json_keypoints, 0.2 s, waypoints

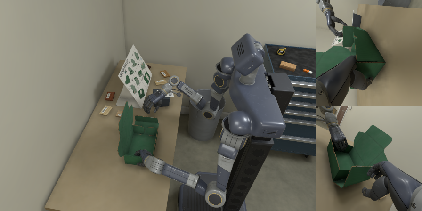R 484 -195 126, 27 26 -93, 68 63 38, 40, tips 15 20 124, 21 75 125, 4 75 125, -12 77 122, -27 79 109. L 515 125 23, 60 -4 -80, 1 100 -5, 5, tips 11 -39 123, 21 -57 124, 4 -59 124, -12 -60 121, -28 -61 109. Base. Camera 350 957 1241, 6 -73 -68, -99 -10 2
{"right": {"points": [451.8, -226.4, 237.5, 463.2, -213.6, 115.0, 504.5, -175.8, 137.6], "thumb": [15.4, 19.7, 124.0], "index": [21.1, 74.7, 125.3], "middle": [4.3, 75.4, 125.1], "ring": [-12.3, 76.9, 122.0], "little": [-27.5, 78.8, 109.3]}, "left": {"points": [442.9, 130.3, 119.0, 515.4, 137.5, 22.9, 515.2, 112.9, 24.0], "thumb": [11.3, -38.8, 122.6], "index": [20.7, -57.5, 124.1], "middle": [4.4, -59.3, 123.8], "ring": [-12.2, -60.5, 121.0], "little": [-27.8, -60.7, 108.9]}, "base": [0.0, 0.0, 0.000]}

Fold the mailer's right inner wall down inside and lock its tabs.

{"right": {"points": [462.3, -243.6, 232.9, 474.8, -226.3, 110.6, 508.2, -178.9, 137.4], "thumb": [15.2, 17.2, 124.4], "index": [21.1, 76.3, 125.2], "middle": [4.3, 76.8, 125.1], "ring": [-12.4, 76.7, 121.9]}, "left": {"points": [444.7, 130.9, 112.9, 517.2, 136.2, 16.9, 517.0, 115.7, 17.8], "thumb": [16.4, -54.1, 117.2], "index": [20.3, -49.7, 121.3], "middle": [4.6, -56.4, 122.2], "ring": [-11.8, -59.5, 120.5], "little": [-27.6, -59.8, 108.8]}, "base": [0.1, 0.2, 0.000]}
